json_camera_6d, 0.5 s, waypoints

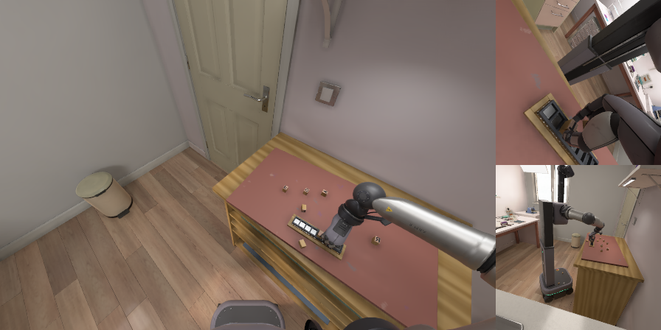R 261 237 559, -1 48 88, -60 70 -39, 9, tips 13 24 104, 13 52 105, 5 38 54, -8 36 48. Base. Head 0 48. Camera 1489, 0 -67 -74
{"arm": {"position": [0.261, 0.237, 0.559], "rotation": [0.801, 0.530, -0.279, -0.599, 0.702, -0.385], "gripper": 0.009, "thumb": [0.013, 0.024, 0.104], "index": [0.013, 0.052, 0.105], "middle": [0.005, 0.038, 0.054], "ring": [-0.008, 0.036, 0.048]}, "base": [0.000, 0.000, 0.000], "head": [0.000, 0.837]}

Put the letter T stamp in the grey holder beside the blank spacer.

{"arm": {"position": [0.258, 0.237, 0.563], "rotation": [0.796, 0.470, -0.381, -0.595, 0.724, -0.350], "gripper": 0.000, "thumb": [0.014, 0.030, 0.102], "index": [0.014, 0.047, 0.103], "middle": [0.005, 0.038, 0.054], "ring": [-0.008, 0.036, 0.048]}, "base": [0.000, 0.000, 0.000], "head": [0.000, 0.837]}
